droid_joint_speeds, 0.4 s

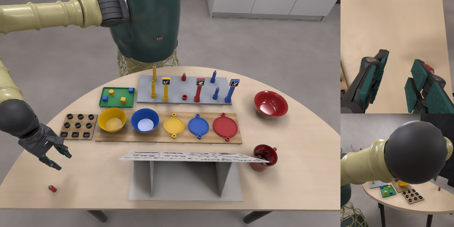R joints 135 67 45 93 -71 -80 -23, 732 -551 126, 9 9 -99, 66 -76 -1, 37. Torso joints 415. Camera 1148 -331 827, -53 24 -81, 36 93 4

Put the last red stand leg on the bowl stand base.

[-0.22, -0.05, 0.00, -0.40, 0.05, 0.11, -0.28, 0.67, -0.001]
